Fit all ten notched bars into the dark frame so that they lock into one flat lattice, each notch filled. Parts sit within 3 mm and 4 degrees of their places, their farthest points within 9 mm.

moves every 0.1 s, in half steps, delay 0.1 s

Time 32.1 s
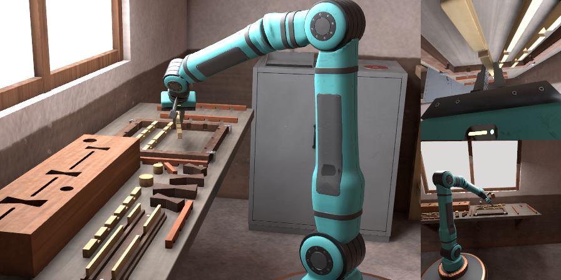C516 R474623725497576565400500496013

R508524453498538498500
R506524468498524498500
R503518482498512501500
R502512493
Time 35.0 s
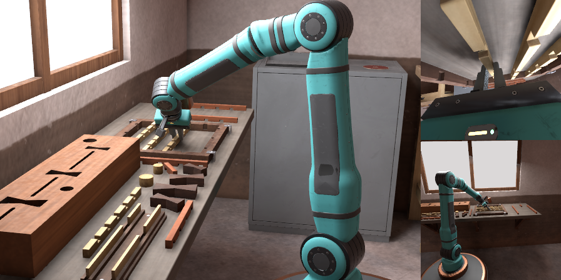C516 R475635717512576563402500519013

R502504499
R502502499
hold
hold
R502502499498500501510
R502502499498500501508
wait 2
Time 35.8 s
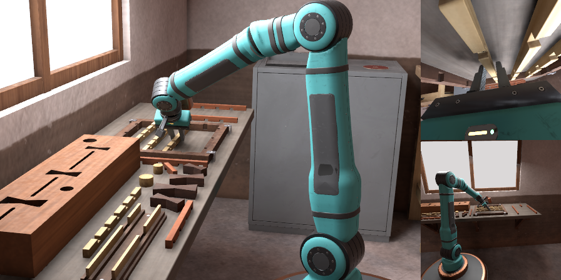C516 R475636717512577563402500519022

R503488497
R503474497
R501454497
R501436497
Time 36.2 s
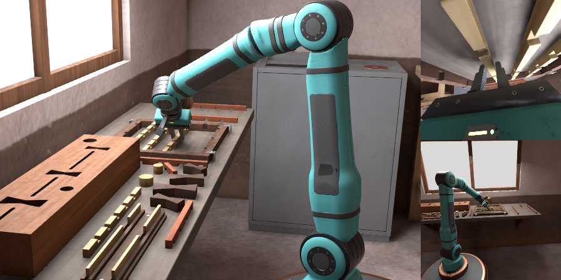C516 R475634717512577563402500519021

R499422492500496500500
R497416478500486500500
R489416453500472500500
R482420426502456499500
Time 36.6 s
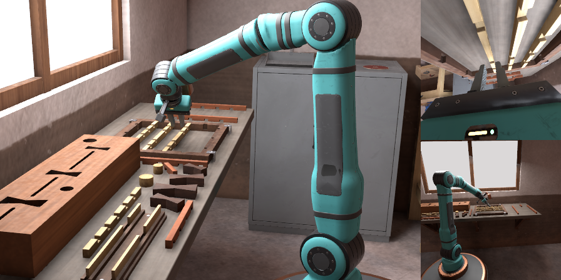C516 R475622716510577563401500516021

R476434401500444500500
R473454385500434500500
R471474378498432500500
R471488375498430502500
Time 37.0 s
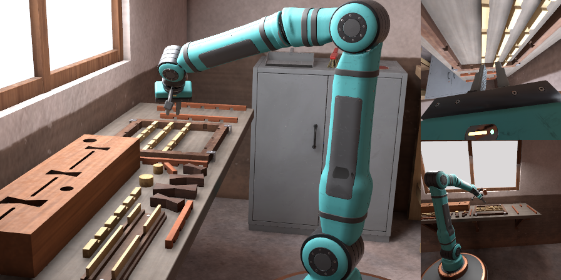C516 R471609700490577563401501483021

R472496373498430502500
R472498371499430502500
R473500371499430502500
R473500371497430501500
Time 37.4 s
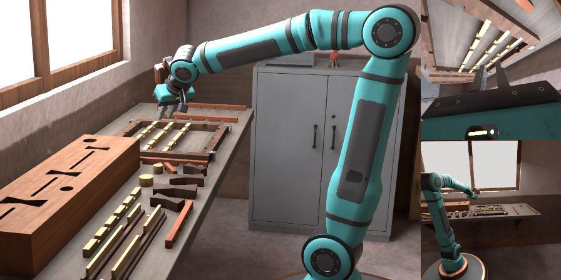C516 R465608676464577552418501442021

R474500370497430501500
R475500369497430500500
R477500368497430500500
R477500367497430500500
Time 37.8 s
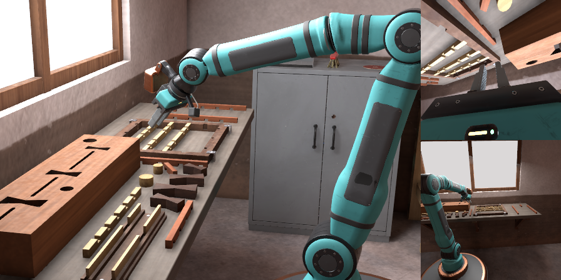C516 R461608656447577535446501416021

R479500366497430499500
R479500367498430501500
R481500365498430501500
R482498365498430500500
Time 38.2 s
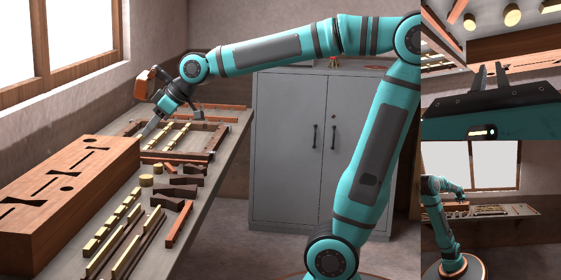C516 R456608628438578506493502400021

R483498367498428498500
R484498368496428498500
R485500367496430499500
R486502367496430499500
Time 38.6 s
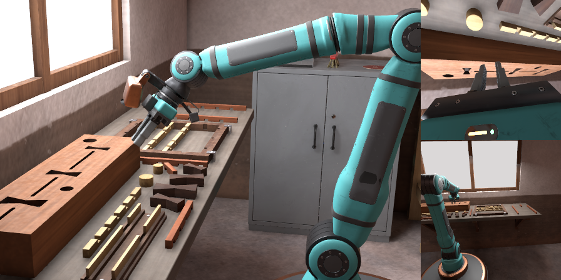C516 R453608604442579478537502407021

R489500368498430499500
R489500371498430499500
R490508372498430499500
R491522373498430499500
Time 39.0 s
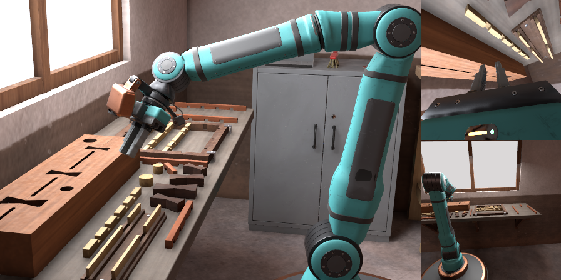C516 R450608580457579456573501432021

R492540382499434499500
R493554399499440498500
R496564425499454498500
R498566452499468498500
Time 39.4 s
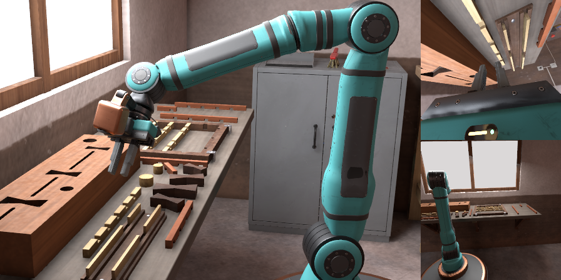C516 R449614558479579443595501467021

R502562473497484499500
R503554490497492499500
R501542497
R501528502
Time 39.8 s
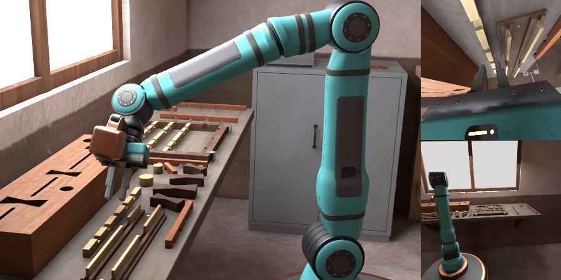C516 R448626551488579440598500482021

R500514500
hold
hold
R503498501
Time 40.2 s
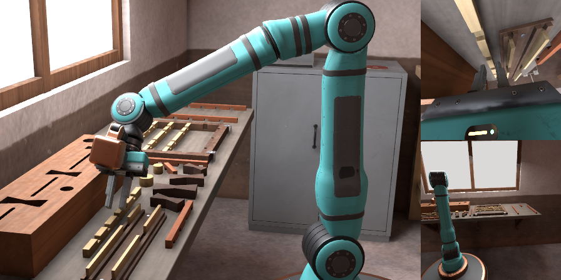C516 R448630551489579440598500482021

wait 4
R503498501
hold
hold
R501500502
R501502502
R501510502
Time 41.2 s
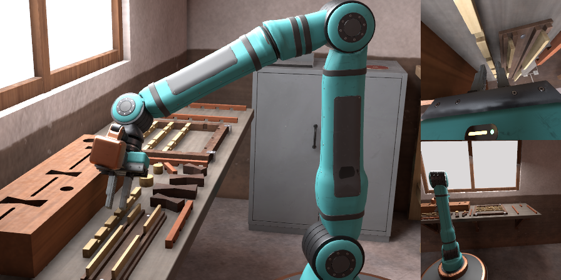C516 R448631552489579440598500482021

R502516499
R502524499
R502526499
R501522502
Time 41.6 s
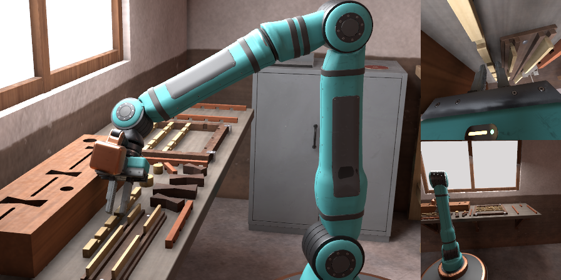C516 R448634552489579440598500482021

R503512501
R503504501
hold
hold
R502498499500500500479
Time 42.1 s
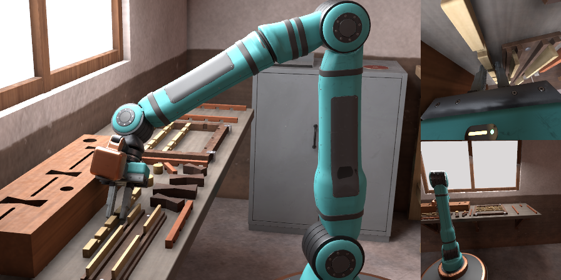C516 R448637552489579440598500482021

hold
hold
hold
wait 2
R501482502
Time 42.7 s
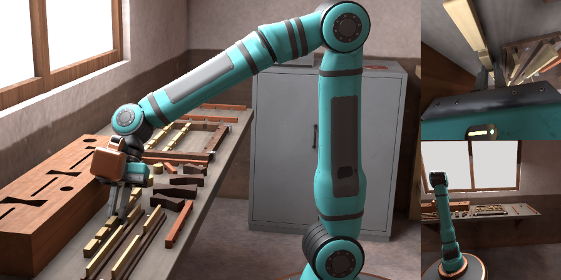C516 R448637552489579440598500482013

R501466502
R503440501
R503424501500502500500
R504414513500508500500
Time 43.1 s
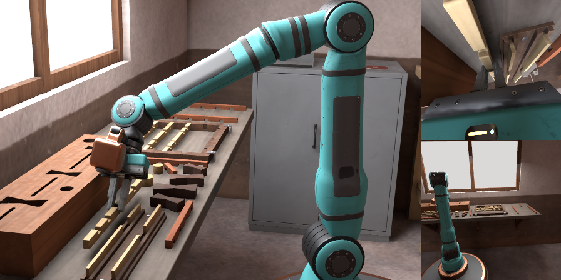C516 R448630552489579440598500482013

R505412530500518500500
R511412558500534500500
R515412580501548502500
R518420599501558502500
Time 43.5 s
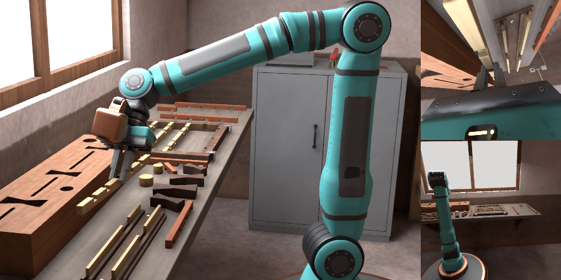C516 R449614559481579442595499468013

R521432609501562502500
R521456616500566500500
R524476619501566502500
R523492620501566501500
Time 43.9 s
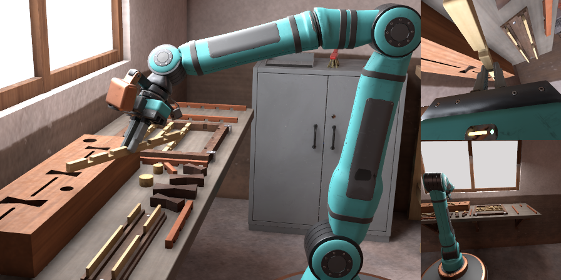C516 R453603579459579454575499434013

R523496620502564501500
R525500619503564499500
R526500620503566499500
R527500621503566499500
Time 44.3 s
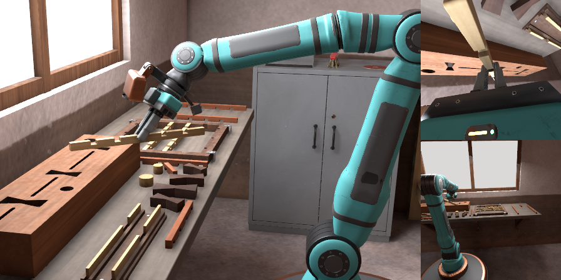C516 R457602601444579474542500409013

R529498621502566500500
R529498621502564500500
R531500621502566500500
R531500622502566500500
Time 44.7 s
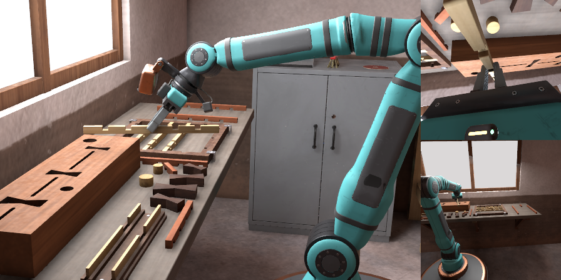C516 R462602623438579498502499400013

R532500622502566500500
R534498621502564499500
R533498622504566499500
R535498621504566498500
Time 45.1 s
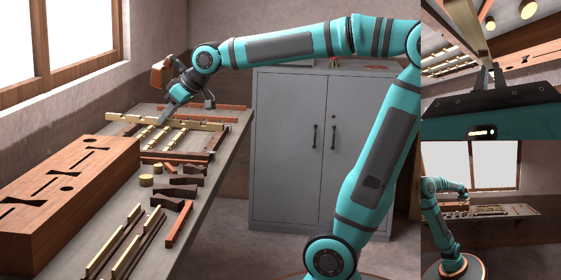C516 R468602645443579523461499408013

R536500620502566499500
R538500619502564499500
R537500619501564499500
R538498618503566500500
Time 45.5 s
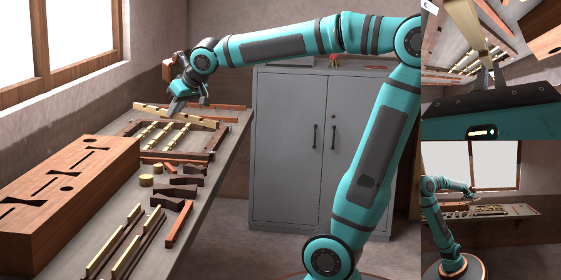C516 R474602667458579544427499431013

R539500616503566499500
R540504615503566499500
R540512614501564498500
R540532612501564498500
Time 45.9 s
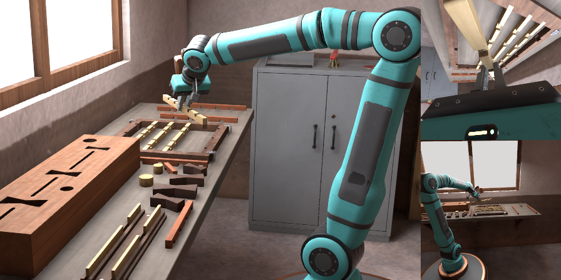C516 R481603689479579558406499467013

R539548608500564498500
R536562596502558498500
R529568581502550498500
R521570554502536498500
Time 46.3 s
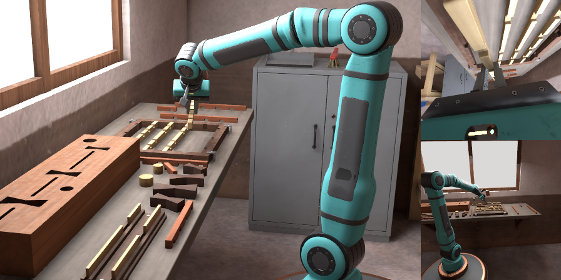C516 R487610706500579561400499501013

R513570532500522498500
R508562512499510498500
R503554503
R501538497
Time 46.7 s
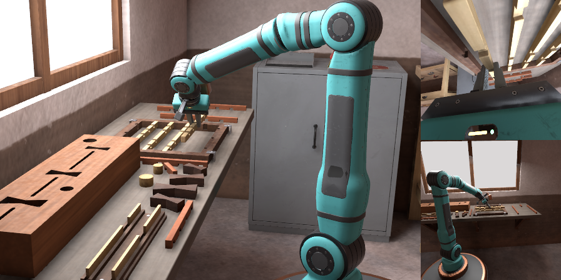C516 R490624714512579560402501518013

R501522497
hold
hold
R501498497
